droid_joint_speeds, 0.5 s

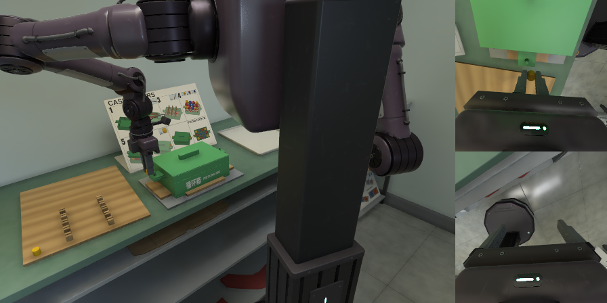R joints -32 -3 6 117 -8 -85 1, 286 -245 804, 0 0 -100, 0 -100 0, 110. L joints 85 68 -113 116 -65 -14 -114, 364 296 906, 1 0 -100, -94 -35 -1, 17. Torso joints 828. Base. Camera -485 300 1349, 86 -28 -43, -32 -95 -4

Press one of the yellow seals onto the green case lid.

[0.00, 0.00, 0.00, 0.00, 0.00, 0.00, 0.00, 0.00, 0.00, -0.16, 0.05, -0.08, -0.04, 0.05, 0.09, 1.00, 0.000, 0.000, 0.000, 0.000]
